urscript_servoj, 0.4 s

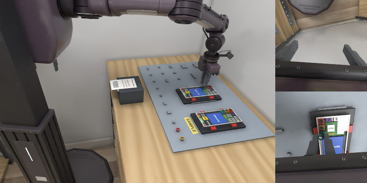R joints 74 102 -101 70 -66 12 -46, 230 -702 58, 0 0 -100, -96 -29 0, 14. L joints -28 -5 -12 134 -31 -109 37, 281 122 51, 0 0 -100, 0 100 0, 110. Torso joints 784. Base. Camera -590 -437 588, 80 6 -60, 9 -100 2
servoj([1.2957, 1.7723, -1.7621, 1.2258, -1.1497, 0.2040, -0.8065]) # right
rq_move(222) # right
servoj([-0.4905, -0.0874, -0.2023, 2.3339, -0.5330, -1.9093, 0.6472]) # left
rq_move(0) # left
set_torso([0.784])
set_base([0.000, 0.000, 0.0000])

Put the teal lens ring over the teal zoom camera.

servoj([1.2840, 1.7675, -1.7843, 1.2233, -1.1189, 0.2158, -0.7987]) # right
rq_move(226) # right
servoj([-0.4915, -0.0872, -0.2021, 2.3350, -0.5330, -1.9089, 0.6471]) # left
set_base([0.000, 0.000, 0.0004])
